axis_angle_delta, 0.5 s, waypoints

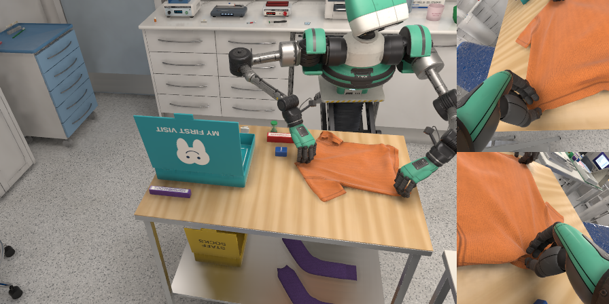R 481 -253 816, 0 1 -100, 84 54 1, 6, tips 15 37 124, 21 58 125, 4 58 125, -12 53 122, -27 54 110. L 650 64 816, 0 0 -100, -20 98 0, 13, tips 15 -33 125, 21 -60 125, 4 -61 125, -12 -62 122, -28 -64 109. Base. Camera 1619 -419 1739, -78 -9 -62, -7 100 -6

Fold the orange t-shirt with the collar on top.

right position: 0.2 0.0 0.6; rotation: -0.67 -0.13 0.73 0.7; gripper: 0.6; thumb: 0.0 0.0 0.0; index: 0.0 0.0 0.0; middle: 0.0 0.0 0.0; ring: 0.0 0.0 0.0; little: 0.0 0.0 0.0
left position: 0.8 0.0 0.2; rotation: 0.89 -0.24 0.40 0.4; gripper: 1.7; thumb: 0.0 0.2 0.0; index: 0.0 -0.5 0.1; middle: -0.1 -0.2 0.1; ring: 0.0 -0.2 0.0; little: 0.0 -0.1 0.0
base: 0.0 0.0 0.0
